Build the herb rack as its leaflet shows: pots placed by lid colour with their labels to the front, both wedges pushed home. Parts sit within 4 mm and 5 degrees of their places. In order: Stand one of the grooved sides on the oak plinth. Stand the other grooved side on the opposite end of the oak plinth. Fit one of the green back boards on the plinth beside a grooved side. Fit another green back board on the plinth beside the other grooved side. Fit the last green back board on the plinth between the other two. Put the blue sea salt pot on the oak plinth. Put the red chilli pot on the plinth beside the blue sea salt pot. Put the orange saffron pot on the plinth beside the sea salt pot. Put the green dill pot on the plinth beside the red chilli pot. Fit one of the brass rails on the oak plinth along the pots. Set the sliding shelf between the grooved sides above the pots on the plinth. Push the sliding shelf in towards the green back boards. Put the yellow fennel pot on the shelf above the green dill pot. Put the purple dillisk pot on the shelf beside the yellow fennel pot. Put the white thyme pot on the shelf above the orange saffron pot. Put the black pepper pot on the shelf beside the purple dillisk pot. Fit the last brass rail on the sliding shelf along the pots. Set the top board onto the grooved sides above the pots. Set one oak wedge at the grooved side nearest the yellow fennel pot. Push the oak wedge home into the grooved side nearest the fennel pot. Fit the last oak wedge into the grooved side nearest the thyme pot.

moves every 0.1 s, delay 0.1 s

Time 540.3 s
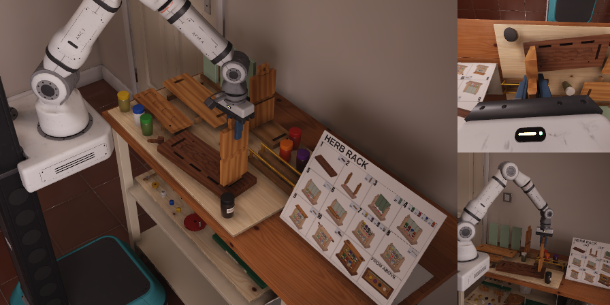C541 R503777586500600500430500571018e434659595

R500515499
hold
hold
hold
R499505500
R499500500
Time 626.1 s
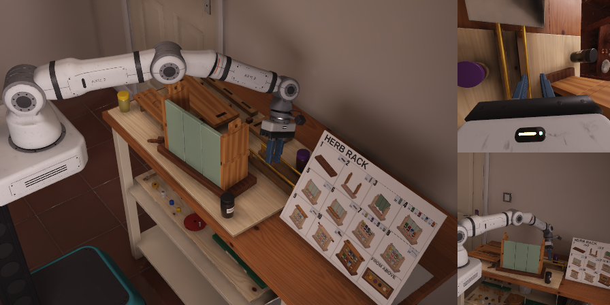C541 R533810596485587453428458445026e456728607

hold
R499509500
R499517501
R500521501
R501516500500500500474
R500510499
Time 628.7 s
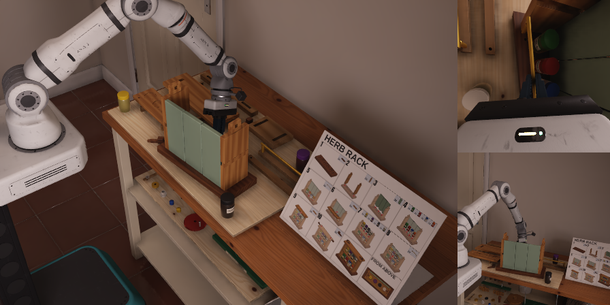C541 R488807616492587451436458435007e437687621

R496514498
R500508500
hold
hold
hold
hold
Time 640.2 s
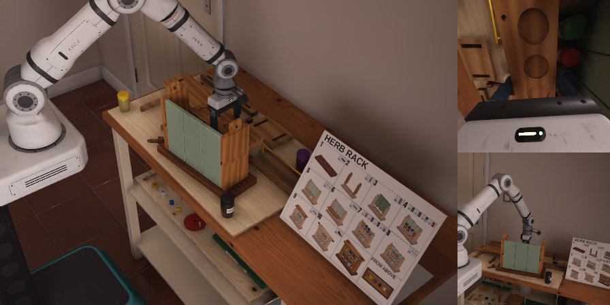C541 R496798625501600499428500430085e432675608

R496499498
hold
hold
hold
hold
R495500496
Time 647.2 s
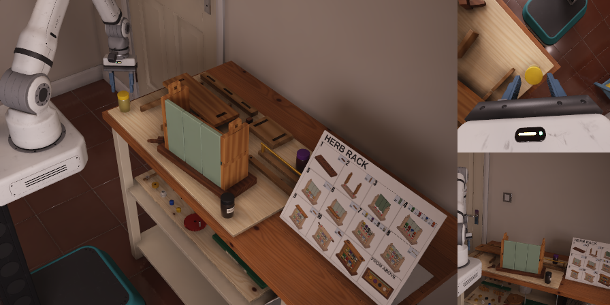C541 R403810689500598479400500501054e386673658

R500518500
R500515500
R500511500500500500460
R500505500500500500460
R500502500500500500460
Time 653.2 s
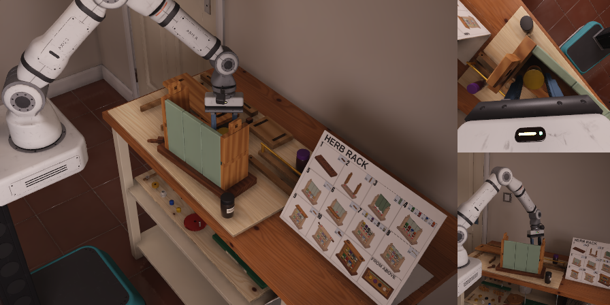C541 R496780594500598479400500500047e423664597

R521487515500490501500
R535499522500484501500
R548511523499480501500
R555519520498478500500
R559523513498477498500
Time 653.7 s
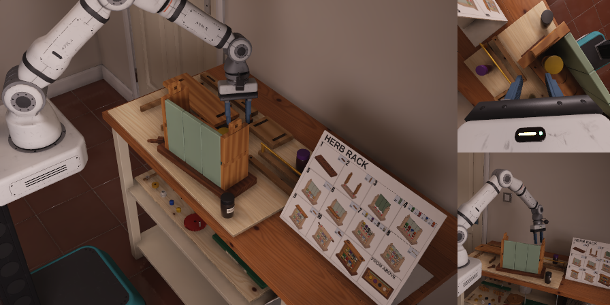C541 R512778603504598478403498475047e434675602

R560525508498477497500
R560526504497476497500
R559528502496476497508
R557530500496476495500
R552531500496477495500
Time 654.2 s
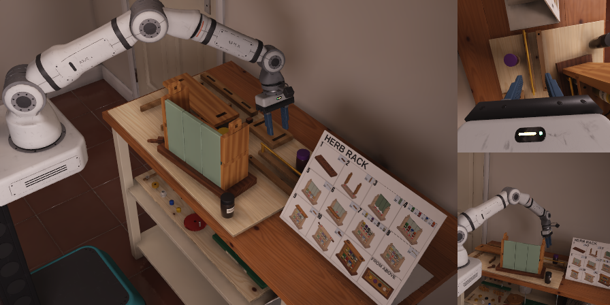C541 R543791607517596477422499437047e450703605

R541531499497482495500
R529531499498487496500
R515524499499493497500
R505517499
R501508500
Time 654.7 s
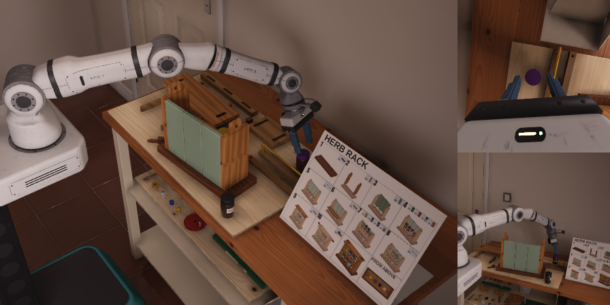C541 R559806607528594479440500420055e456723605

hold
hold
hold
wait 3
R500505499500499500500
R500511499500498500500
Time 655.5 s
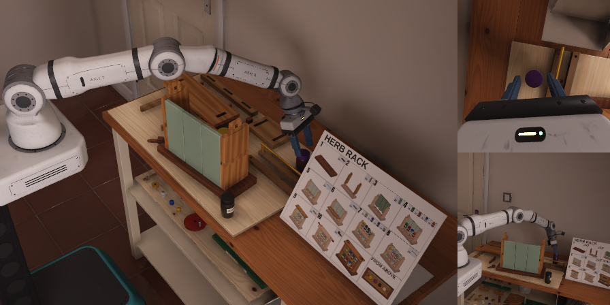C541 R559807607528594479440500420055e456724605

R500517500
R500518500
R500516500
R500511500500500500460
R500506500500500500460
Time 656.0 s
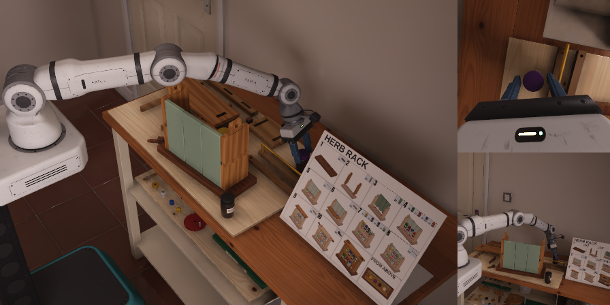C541 R559816607528594479441500419055e457730605

R500501500500500500460
R500499500500500500460
R500499500500500500460
R500499500500500500490
R499498500500500500490
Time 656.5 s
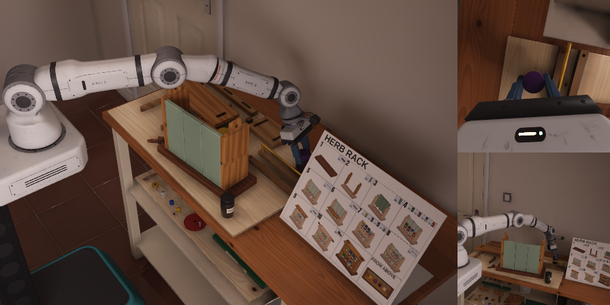C541 R560816607528594479441500419041e457731605

R499491500500501500490
R497481500500502500500
R486469501500507501500
R473460502500513502500
R460457502500519502500
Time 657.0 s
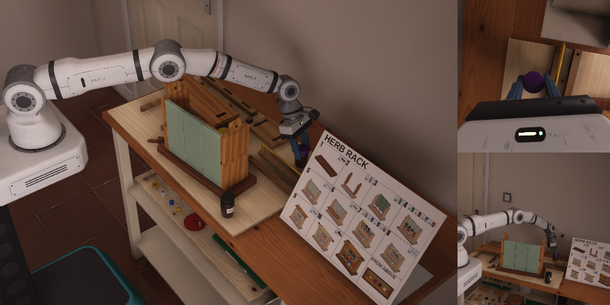C541 R556807608526594477436499424041e454716606

R451461502500523502500
R446465501500524502500
R443467501500524502500
R442469500500524501500
R441471500500524500500
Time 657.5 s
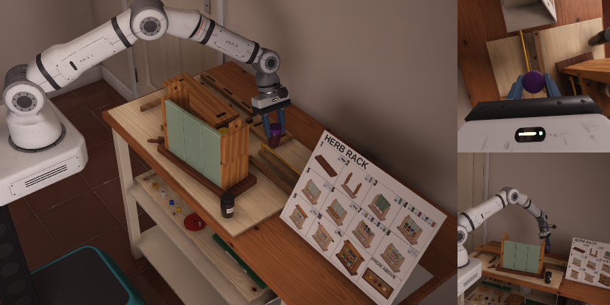C541 R529788608514594470411498455041e441686608

R440474500500524500500
R440477498499523500500
R440483495499523500500
R442489492499522500500
R451498490499519500500
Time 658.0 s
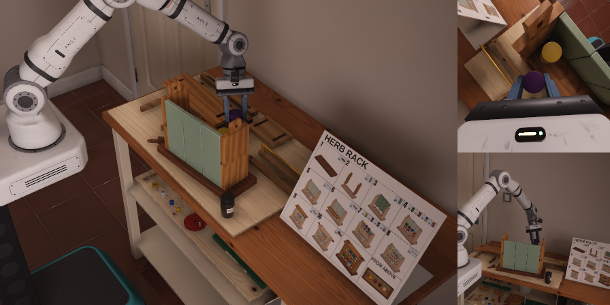C541 R498777607502594466400500495041e424666606

R463507491499514500500
R479513494500508501500
R492513497500503501500
R499508499
hold
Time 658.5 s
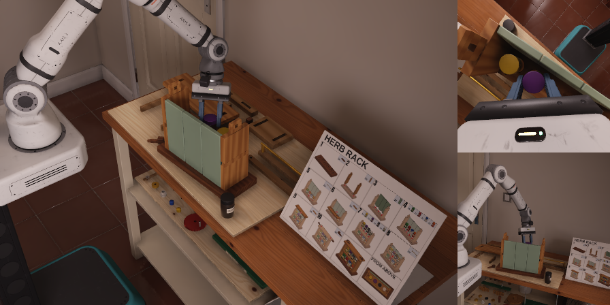C541 R485781603496594466401500513041e422664606

hold
hold
hold
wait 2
R500503500
R500507500500501500500
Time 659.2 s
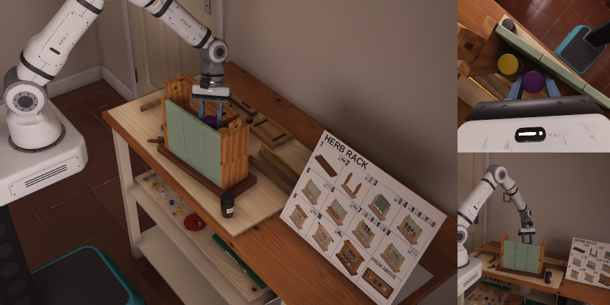C541 R485782603496594466401500512041e422664606

R500508500
R500507500
hold
R500501500500500500510
R500500500500500500508
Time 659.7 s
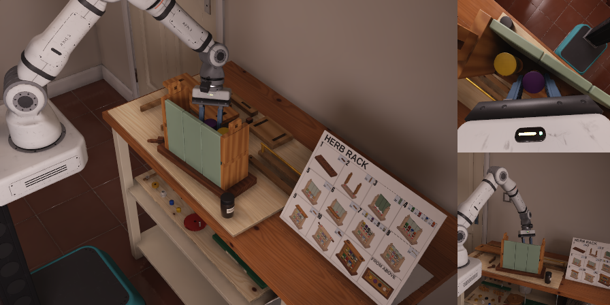C541 R485785603495594465401500513041e424666606

hold
hold
hold
hold
R500491500
R500481500
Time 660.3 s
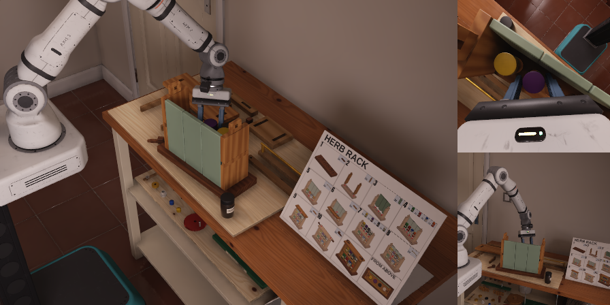C541 R485784603495594465401500513049e423665606

R501477503501501499500
R505480509503502499500
R513495525506505498500
R521510539510507497500
R526524549512509497500
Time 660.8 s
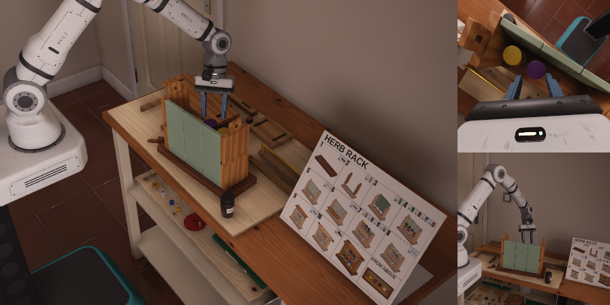C541 R490778613496596474402502520049e422665607

R528531552513510496500
R527536552513511496500
R524537548513510497506
R519537539510508497500
R515534528508506497500
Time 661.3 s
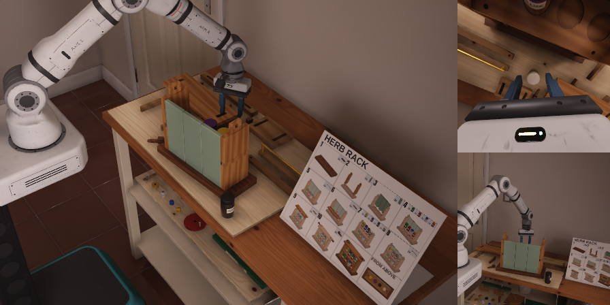C541 R503796638499600495407500537049e435681616

R508526515
R503518505
R500510501
hold
hold
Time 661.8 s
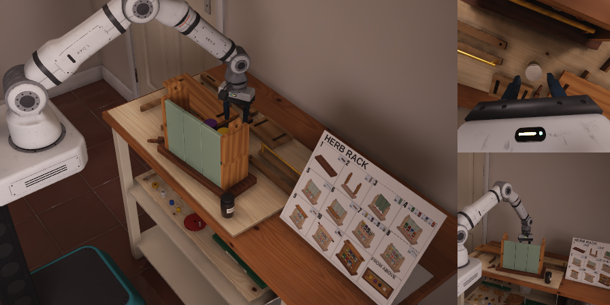C541 R505805642500600499408500539055e438687618

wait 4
R500505500
R500510500
R500516500
R500518500
R500515499
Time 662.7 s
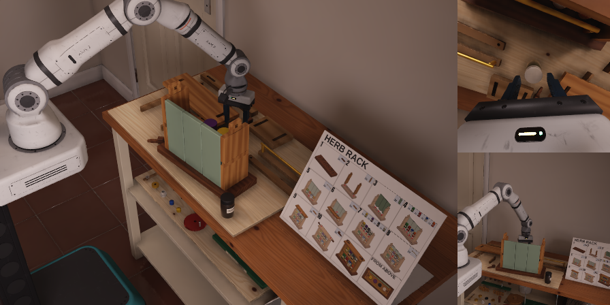C541 R505810642500600499408500539055e440691619

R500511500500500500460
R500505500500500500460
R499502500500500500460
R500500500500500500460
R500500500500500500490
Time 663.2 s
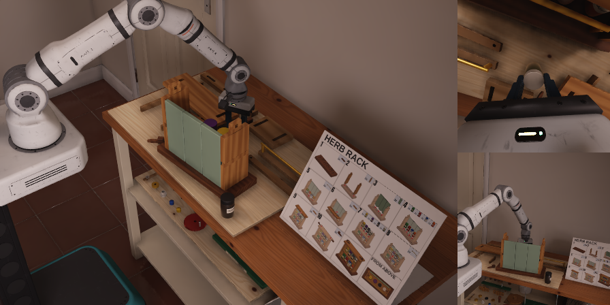C541 R505814642500600499408500539040e441693619

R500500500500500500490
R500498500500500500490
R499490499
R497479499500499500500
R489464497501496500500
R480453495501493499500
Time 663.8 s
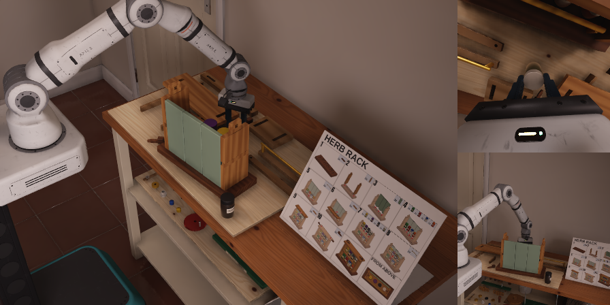C541 R504808642500600499407500538040e438686618

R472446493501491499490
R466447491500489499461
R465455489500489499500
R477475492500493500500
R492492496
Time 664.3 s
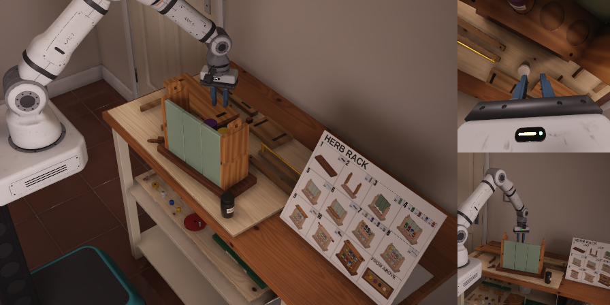C541 R488783637503600501402502521017e420665612

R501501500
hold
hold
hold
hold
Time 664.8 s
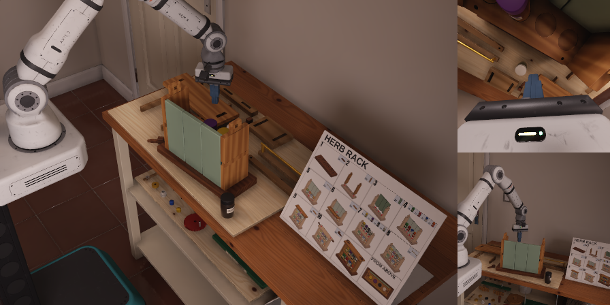C541 R488783637502600501402502521000e420665612

R502501501
R506503501500501500500
R513512503499503501500
R520523505499505501500
R525532506499506501500
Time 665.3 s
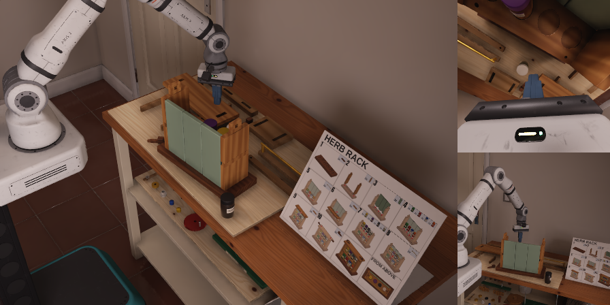C541 R492786638501600500403501523000e426670614

R526535506499506501540
R520533504500504500540
R513528503500503500540
R506520501500501500540
R502513501500500499540
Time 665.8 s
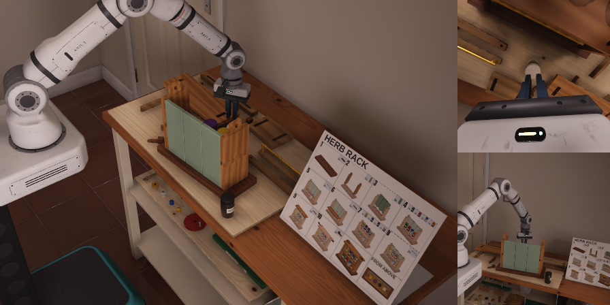C541 R502802641499600499405500531019e437685617

R500506500500500499500
hold
hold
R500500500
hold
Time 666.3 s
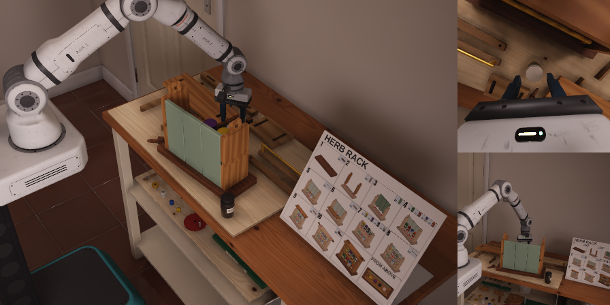C541 R502805641500600499405500531054e437685617

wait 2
R499505501
R499510502500501500500
R499516501
R500517500
R499516500
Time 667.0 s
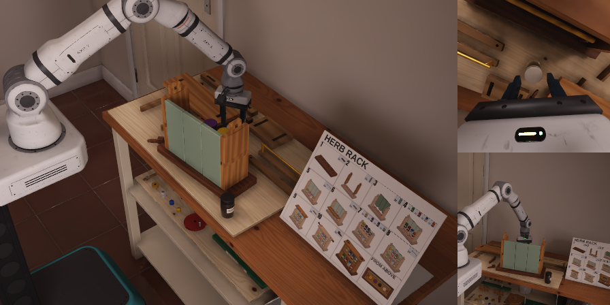C541 R502810641500600499405500532054e439689618

R500511500500500500460
R500505500500500500460
R500501499500500500460
hold
R500500500500500500460
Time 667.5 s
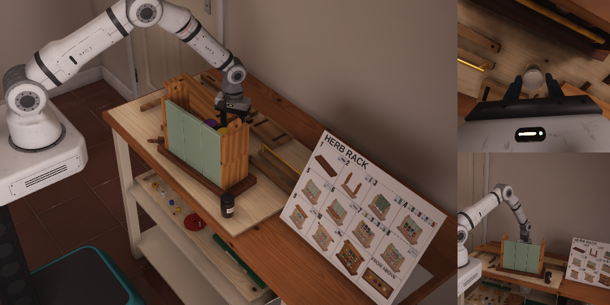C541 R502814641500600499405500532041e440691619

R500500500500500500490
R500498500500500500490
R499491500501500500490
R497480500501499500500
R491465498500497499500
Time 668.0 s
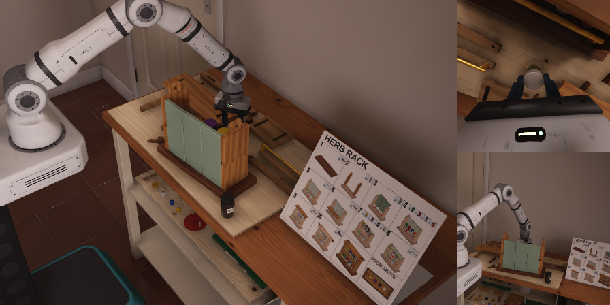C541 R502812641500600499405500532040e439688618

R484452496500495499500
R476445494500493499500
R470445492501491499500
R464448489501490499500
R459453485500490500500
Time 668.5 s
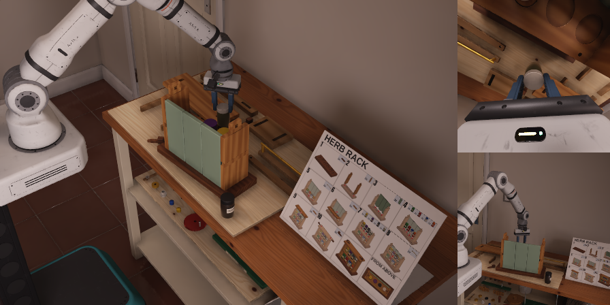C541 R490786638502600500402502520040e421665612

R454465480499489501500
R452479477499489502500
R457494478499491502500
R465505483499494502500
R480513490499497502500
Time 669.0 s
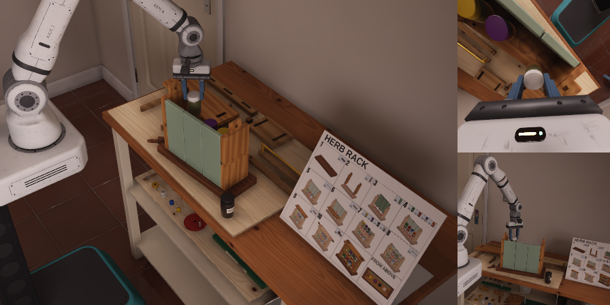C541 R467774628501600500400501502040e403652605

R493514496
R499509499
R499502500500499500500
R499499500
hold
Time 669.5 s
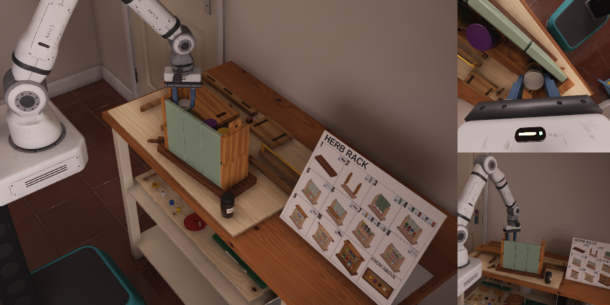C541 R464779626500600499400500500040e405653605

hold
hold
hold
R500503499
R501507499500501500500
R501509500
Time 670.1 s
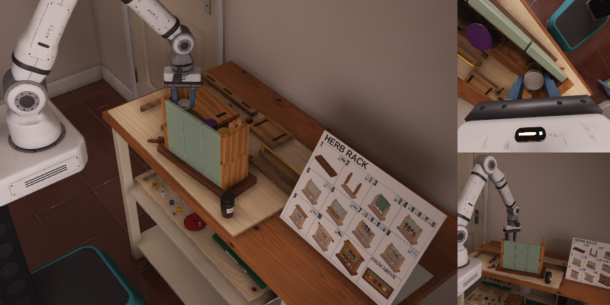C541 R464780626500600499400500500040e406653605

R500507500
hold
R500501500500500500510
R500501500500500500507
hold
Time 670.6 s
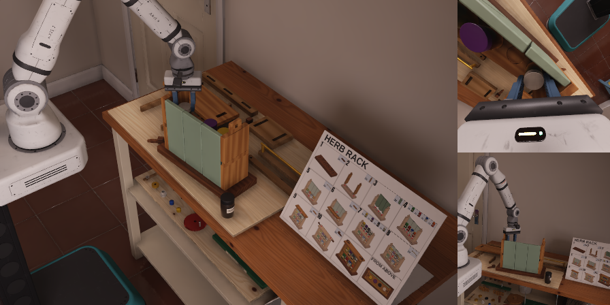C541 R464782626500600499400500501043e407654606

hold
hold
hold
R500490500
R500480499
R501472497500498500500
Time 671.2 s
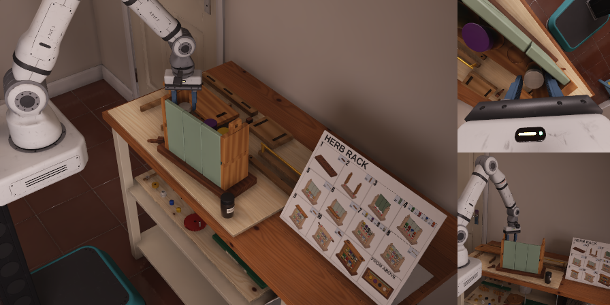C541 R464778626500600499400500501047e405652605

R504470494500496500500
R507474484500493501500
R508480471500488502500
R510486456501482503500
R511491444501478504500
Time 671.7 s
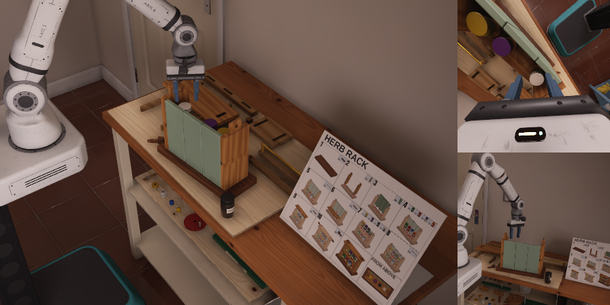C541 R468766614497600499402497482047e400649598

R511496437501475504500
R512500436501474503500
R513505437501473502500
R515511438501473501508
R520522443501473499500
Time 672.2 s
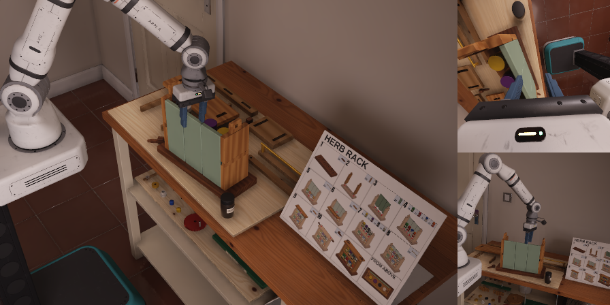C541 R475767581492600500421494439047e406652586

R525532450501474498500
R529541457501475497500
R531545463501475497500
R532549471501476496500
R532550480500478496500
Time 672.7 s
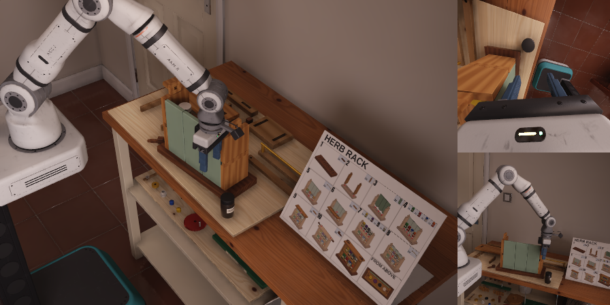C541 R490788559497600501456499410055e425667573

R527547492499483496500
R521541500499489497500
R512530503499494498500
R504520502
R501509502
